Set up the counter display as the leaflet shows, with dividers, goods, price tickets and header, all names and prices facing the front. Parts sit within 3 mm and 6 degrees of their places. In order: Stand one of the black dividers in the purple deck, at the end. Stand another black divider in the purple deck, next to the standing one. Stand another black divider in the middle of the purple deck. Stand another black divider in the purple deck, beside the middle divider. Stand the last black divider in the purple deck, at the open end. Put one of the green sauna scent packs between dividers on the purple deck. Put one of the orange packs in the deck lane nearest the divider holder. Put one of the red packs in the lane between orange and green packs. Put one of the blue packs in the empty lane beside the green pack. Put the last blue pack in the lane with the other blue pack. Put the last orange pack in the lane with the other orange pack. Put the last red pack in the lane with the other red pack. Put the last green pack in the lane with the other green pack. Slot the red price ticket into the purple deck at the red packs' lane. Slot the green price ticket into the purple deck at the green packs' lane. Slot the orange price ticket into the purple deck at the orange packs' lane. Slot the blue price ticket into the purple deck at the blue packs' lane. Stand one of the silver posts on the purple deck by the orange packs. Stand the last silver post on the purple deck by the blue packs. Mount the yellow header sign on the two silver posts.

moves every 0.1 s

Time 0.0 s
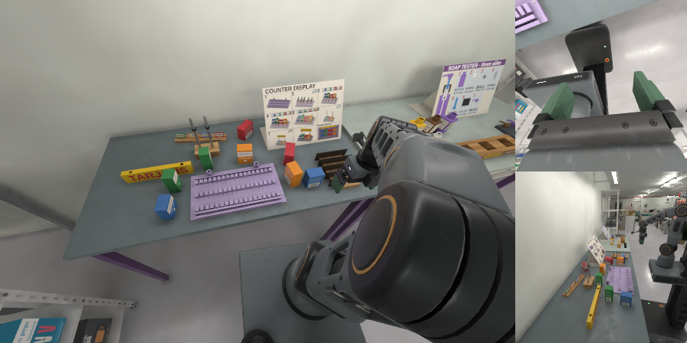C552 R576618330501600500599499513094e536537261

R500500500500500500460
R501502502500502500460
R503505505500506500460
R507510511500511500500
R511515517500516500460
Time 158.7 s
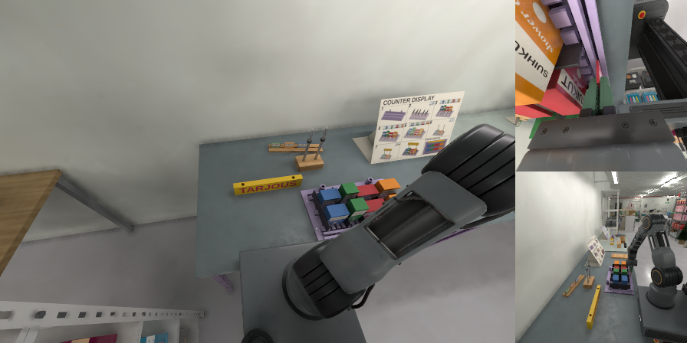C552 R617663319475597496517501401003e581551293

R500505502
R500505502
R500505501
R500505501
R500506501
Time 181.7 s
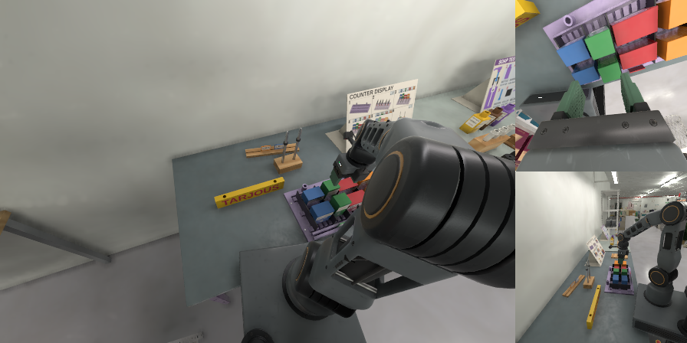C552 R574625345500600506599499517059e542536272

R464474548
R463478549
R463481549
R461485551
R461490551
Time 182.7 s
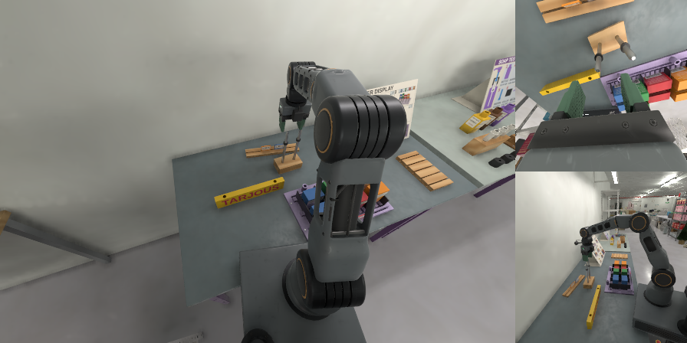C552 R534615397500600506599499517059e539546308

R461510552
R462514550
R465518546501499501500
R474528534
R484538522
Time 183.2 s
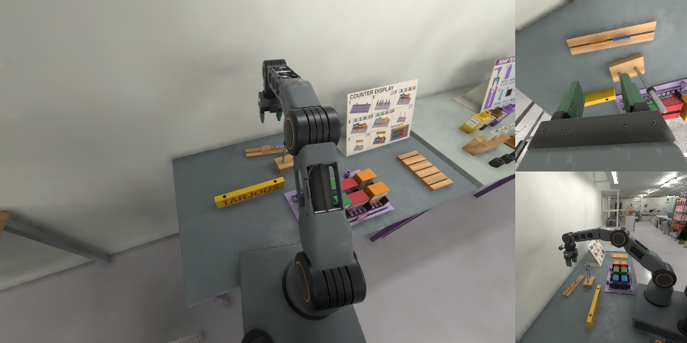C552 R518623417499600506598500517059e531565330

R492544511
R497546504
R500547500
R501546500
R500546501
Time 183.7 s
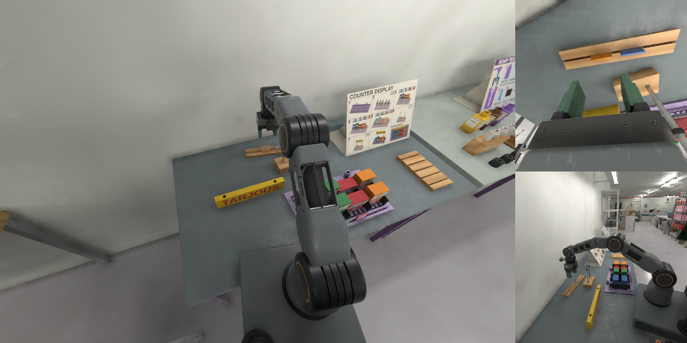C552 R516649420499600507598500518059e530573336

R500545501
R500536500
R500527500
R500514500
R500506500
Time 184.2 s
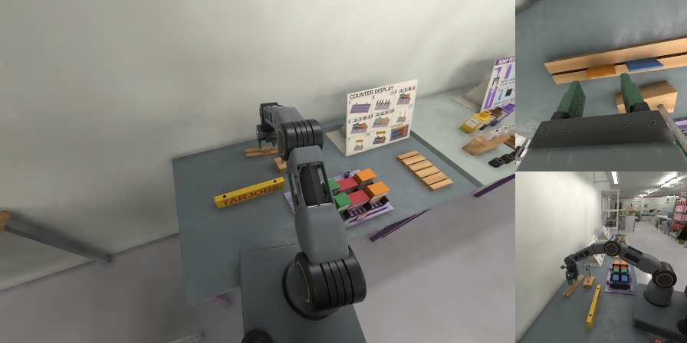C552 R516663420499600507598500518059e529580339

R500501499
hold
R500500500
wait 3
R501503501500501500500
R501506501
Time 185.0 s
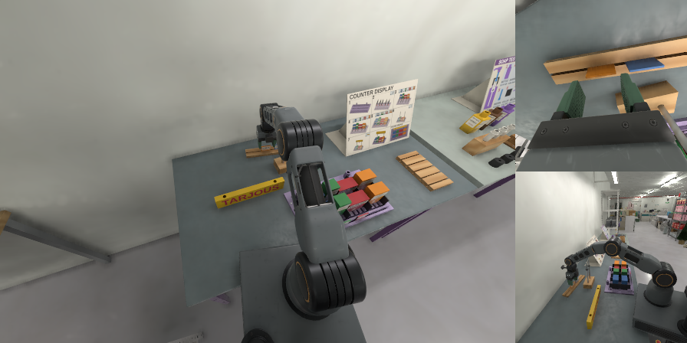C552 R516664420499600507599500517059e529580340

R501511501
R500514501
R500515500
R500512500
R500508500
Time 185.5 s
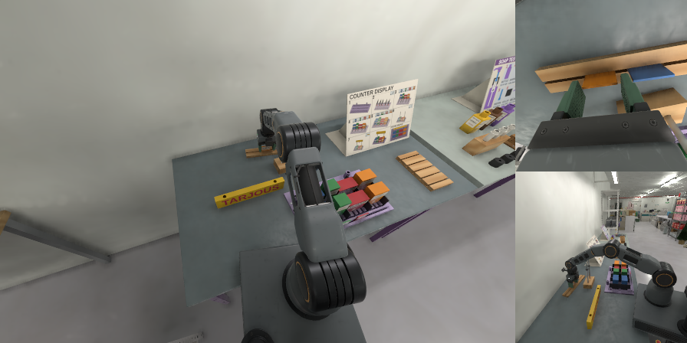C552 R516670421499600507599500517059e529584341

R500505500
R500503500
hold
hold
R500499500501500499486
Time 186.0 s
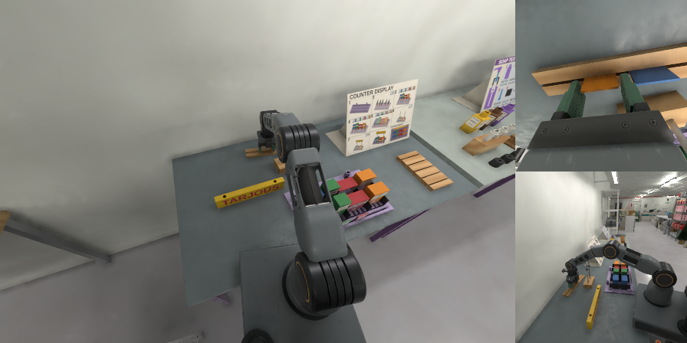C552 R516672421499600507599500517059e529585341

hold
R500500500500500500500
hold
hold
hold
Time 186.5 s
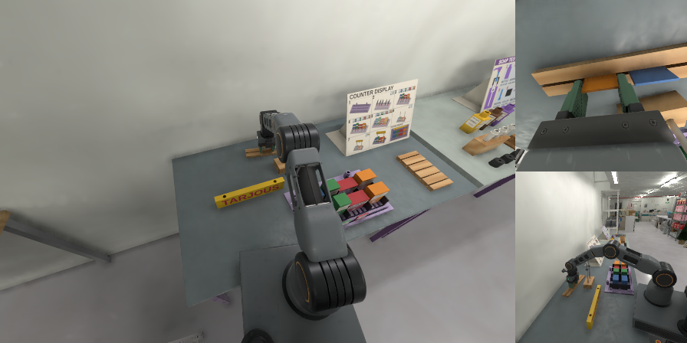C552 R516672421499600507599499517050e529584341

hold
hold
R500492500
R500483500
R500468500
R500455500
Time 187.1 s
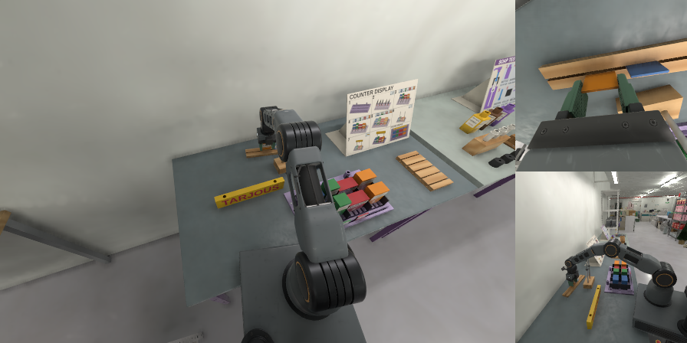C552 R516665421499600508599499517050e529581340

R500444499
R500438499
R500436500
R501437500
R504440497
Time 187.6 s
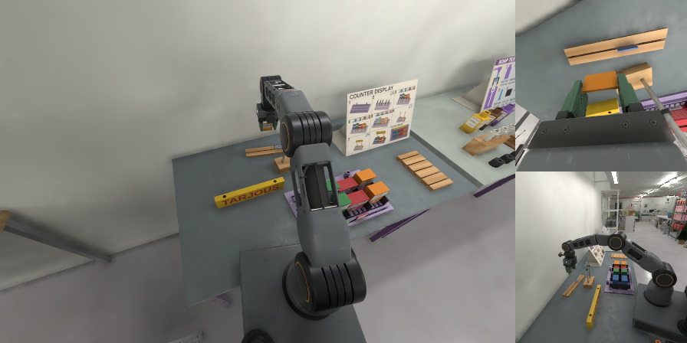C552 R516633421499600508599499517050e530570334

R509442492
R522453483500499500500
R534466474500498500500
R544476466
R547481463499498500500
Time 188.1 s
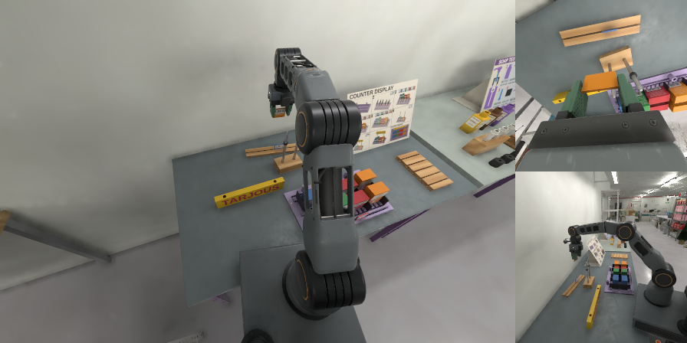C552 R529611410499600508598500518050e536555321

R548483462499497500500
R548484462
R549486462500498500500
R550490461500498499500
R550495461499498499500
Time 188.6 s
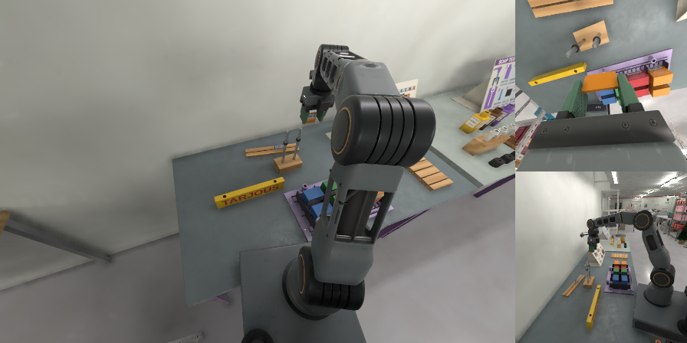C552 R555603390498600508597500523050e545543302

R550500461499498500500
R549506462500497500500
R550511462
R548516463499498499500
R547521464499498499500
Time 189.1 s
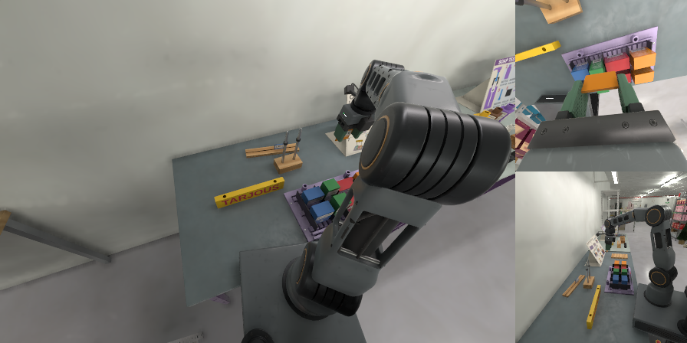C552 R581606370498600507596500526050e549539289

R546526465500498499500
R545530466500498500500
R544533467500498500500
R543535468500498499500
R543536468500498499500
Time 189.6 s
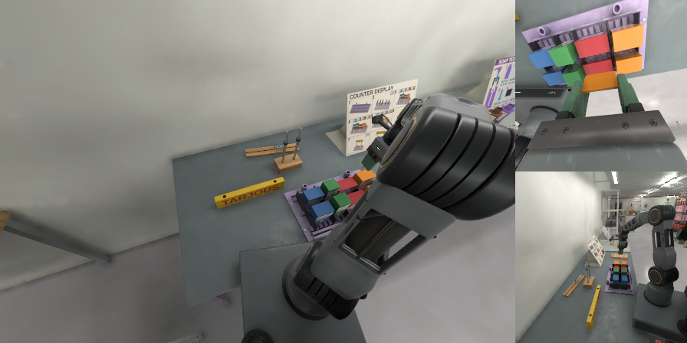C552 R604622351498600508595500530050e555539287

R543535468499498499500
R542536469
R540538470500498499500
R532541476
R522543484
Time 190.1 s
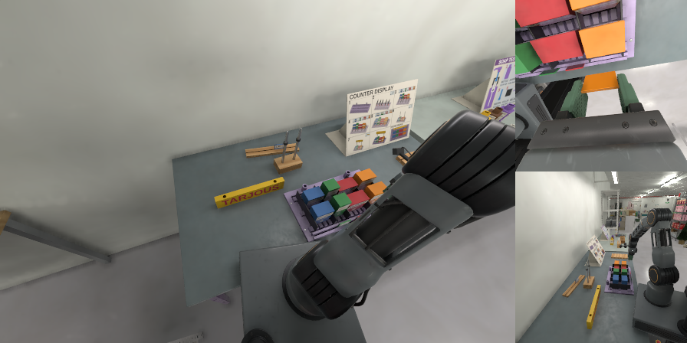C552 R624641336498600508594500533050e568543290

R511544493
R505543497
R502536499
R501527500500500500500
R500516500
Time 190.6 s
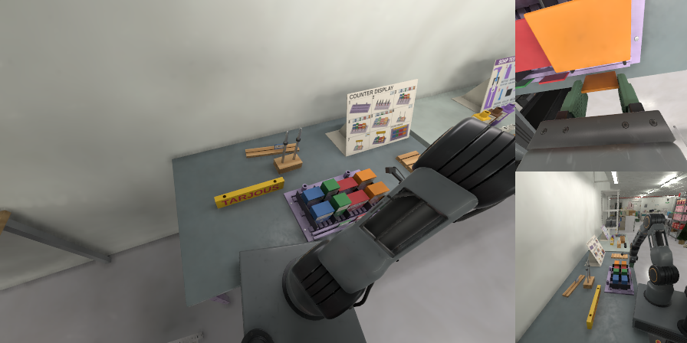C552 R627660333498600507594500534050e578550296

R500508500
hold
R500501500
hold
R500501500
hold
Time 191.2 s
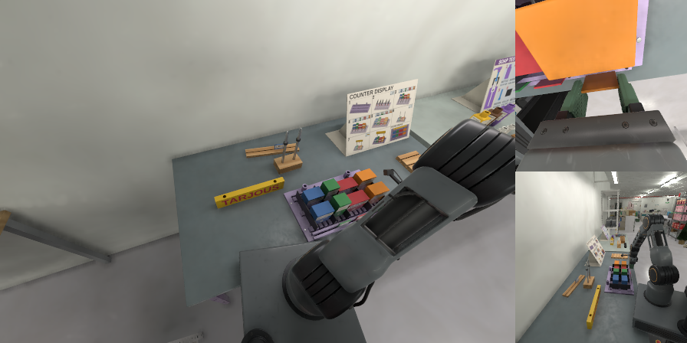C552 R627663333498600507594500534050e579551297

hold
hold
R499501500
R499503499499499500500
R499505499
R500506500
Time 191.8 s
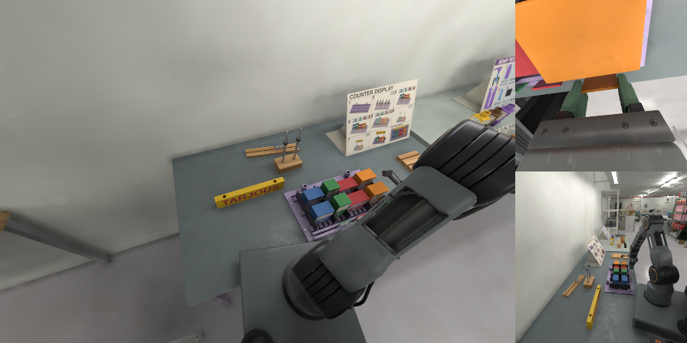C552 R627665333498600506594500534050e580552297

R500506500
R499504502
R499504503
R499505502
R500506501
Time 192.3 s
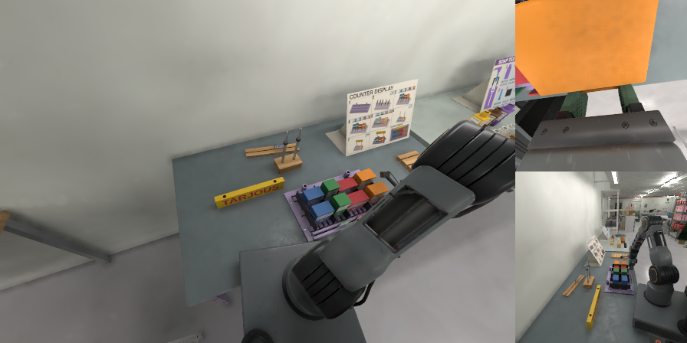C552 R626668334498600506594500534050e581553299

R500506500
R500505500
R500505500
R500505499
hold
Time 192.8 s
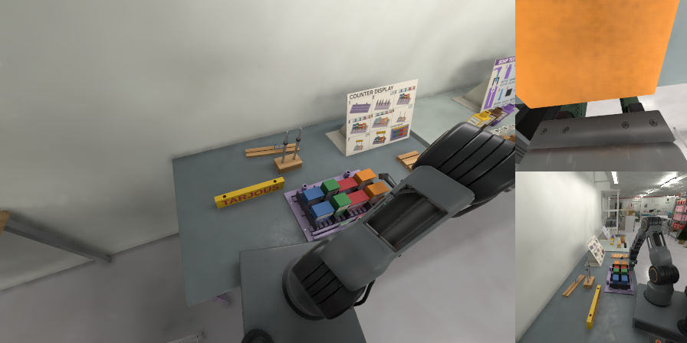C552 R627670334498600507594500534050e583554299

hold
R500501500499500500510
R500501500499500500506
hold
hold
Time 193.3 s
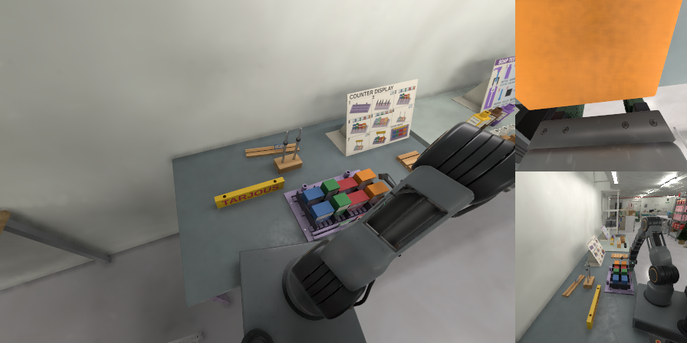C552 R626670334498600506594500534059e583555300

R500498500
R500491500
R500481500
R500466500
R498454502500499500500
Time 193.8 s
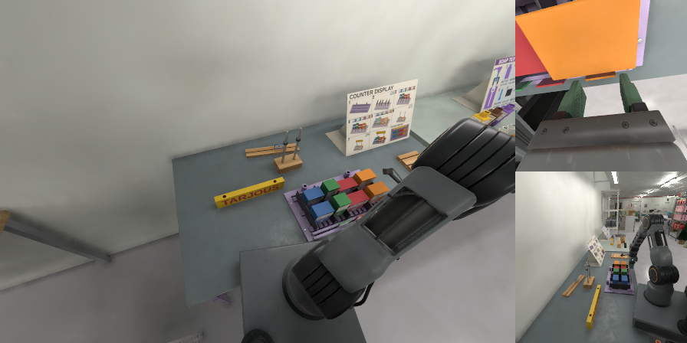C552 R627660334498600506594500534056e579551297

R492447507500497500500
R483447515499493499464
R472455526497489499500
R465464533496485499500
R461469537496483499500
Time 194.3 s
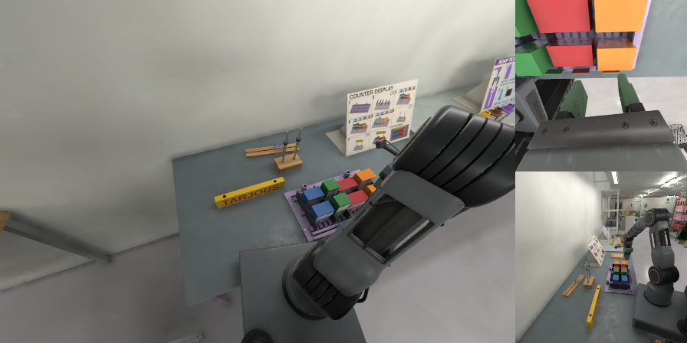C552 R614636345499600501586500551046e564543292

R461470538497483498500
R460471538497484498500
R460472538497484498500
R460473539498483498500
R459476540498482498500
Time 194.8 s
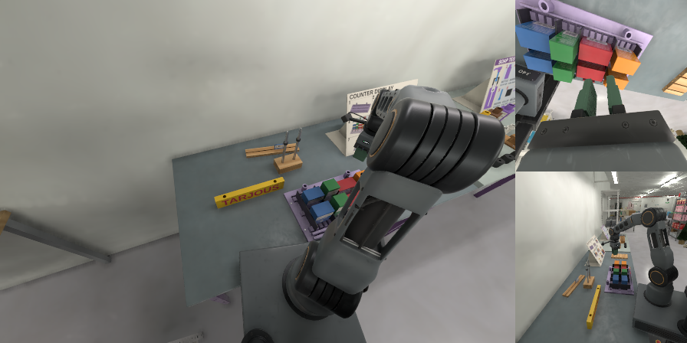C552 R593621366504600497567500575020e555541295

R458480541498482497500
R458484542498482497500
R457487542498481496500
R456491543498481496500
R456495544498481496500
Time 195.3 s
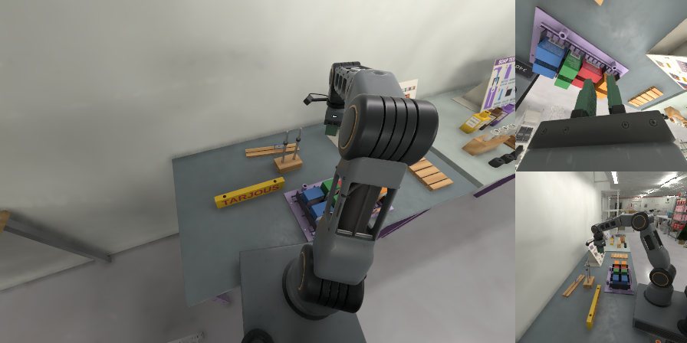C552 R572614386512599495541500591020e549546307

R456500544499481496500
R456504544500481496500
R456506545500481496500
R456507545500481496500
R457510544500482496500
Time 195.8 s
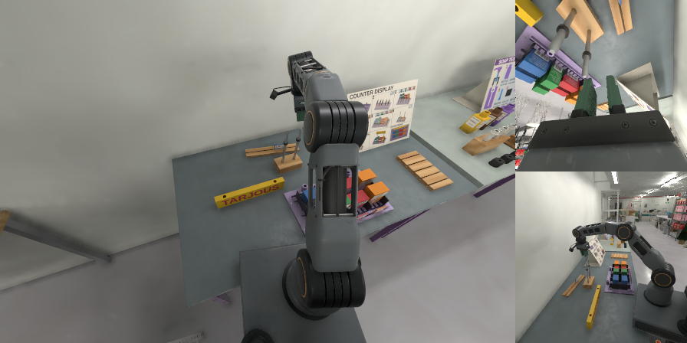C552 R549615409521598499507500600020e540559325

R459513542500483496500
R464519538501484497500
R475529527501489498500
R487538515501494499500
R496543506
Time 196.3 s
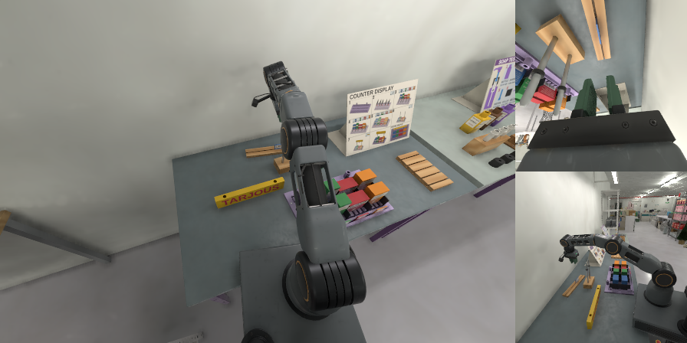C552 R533627425526596504484500599020e531579339

R500545502
R500546501
R500546500
R500545500
R501541500
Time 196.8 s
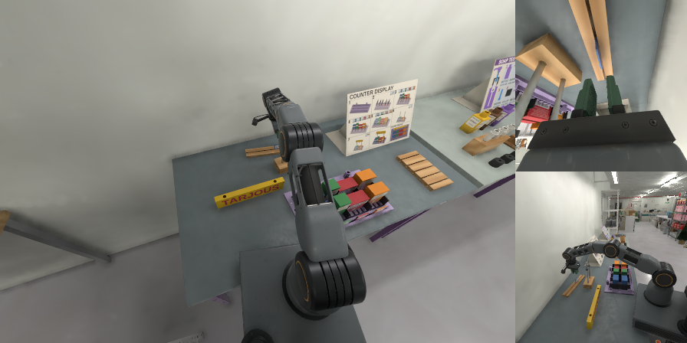C552 R532652426526597505484499599020e531584341

R501533500
R500524500
R500513500
R500505500
hold
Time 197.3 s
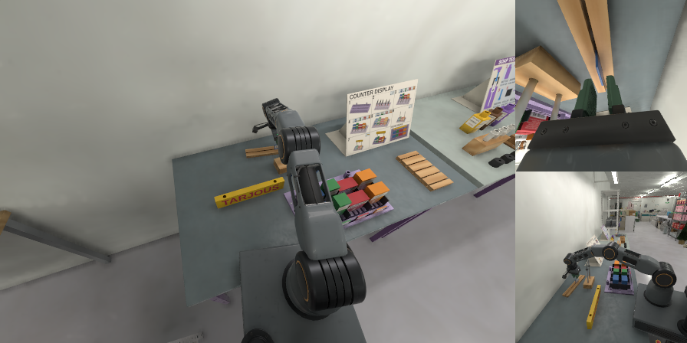C552 R532663426526597505484499599020e530588343

R500500500
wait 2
R500504500499499500500
R500508499
R501510500
R501509500500500500493
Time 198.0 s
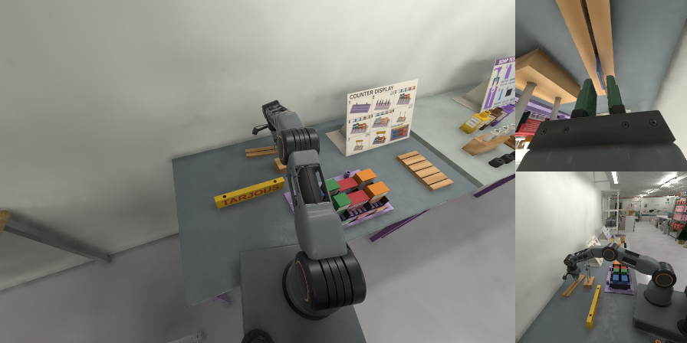C552 R533665426526597504483500598020e530590344

R500510500
R500512500
R500509500
hold
hold
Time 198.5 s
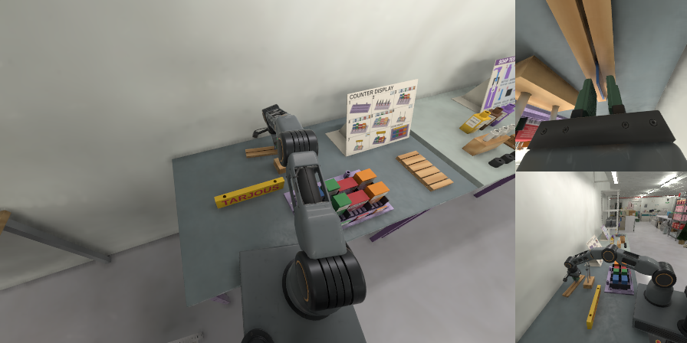C552 R533670426526597504483500598016e530592344

R500499500500500500483
hold
hold
hold
hold
hold
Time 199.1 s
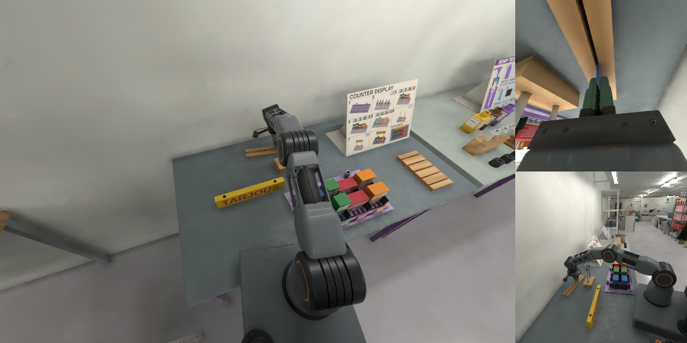C552 R533670426526597504483500598003e530592344

R500493500
R500485499
R500472498
R500463497
R500457496
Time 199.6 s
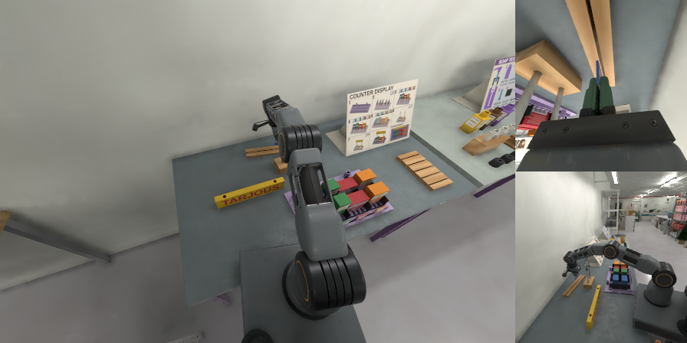C552 R533657425526597505483500598003e531586342

R500457494
R500456494
R501456494
R501456494
R501456494
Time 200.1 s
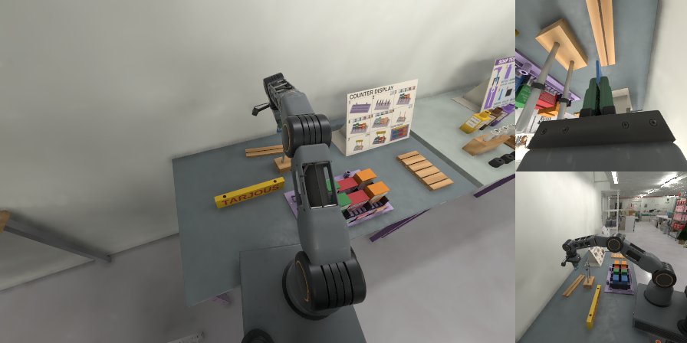C552 R533636422526597505483500599003e531574337

R500456494
R500456494
R501457494
R501458494
R501465495
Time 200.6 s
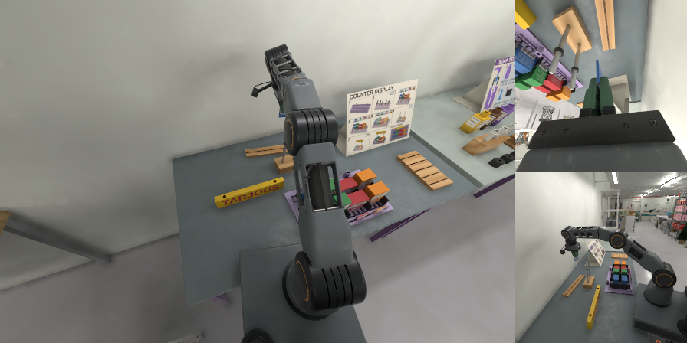C552 R533611419526597505483500599003e532568333

R500475497
R500487499
hold
hold
hold
B499500500
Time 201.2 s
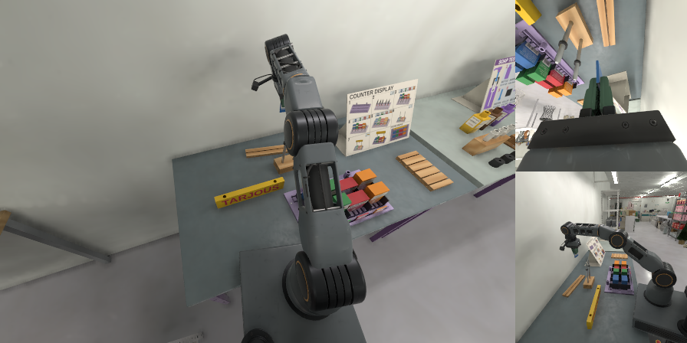C552 R533606418526597504483500599003e532568333

B492500500
B478500500
B462500500
B450500500
B444500499
